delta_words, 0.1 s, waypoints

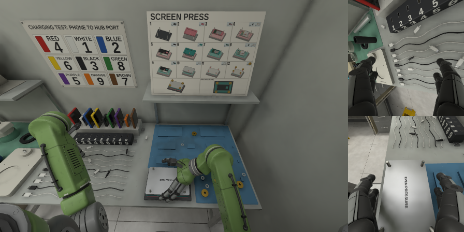R -34 568 225, -71 70 2, 2 -1 100, 126, tips 18 -74 146, 18 74 146, -18 74 146, -18 -74 146. L -489 505 321, -46 86 21, 81 51 -29, 126, tips 18 74 147, 18 -74 146, -18 -74 146, -18 74 147. Base. Camera 635, 0 67 74, 100 0 0

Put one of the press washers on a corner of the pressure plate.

R up 3 close 3t500509500i500494500m500494500r500506500 L right 0t500500500i500500500m500500500r500500500 B500500500
